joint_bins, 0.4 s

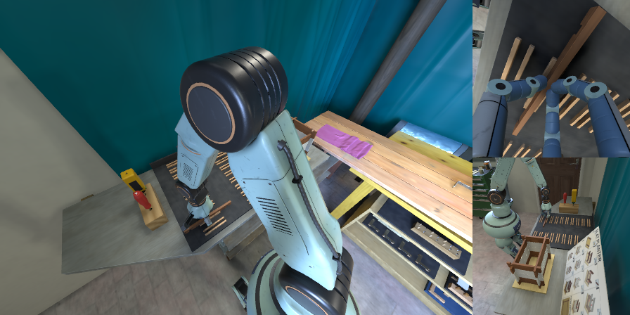R joints -18 22 130 -6 21 23, 332 113 35, 0 0 -100, 100 0 0, 3, tips 0 -14 143, 5 5 141, -5 5 141. Torso joints 290. Base. Head -36 47. Camera 36 163 691, 55 -40 -73, -59 -81 0

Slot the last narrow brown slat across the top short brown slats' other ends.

128 109 128 132 148 124 34 128 128 128 128 128 128 128 128 128 128 128 128 128 128 128
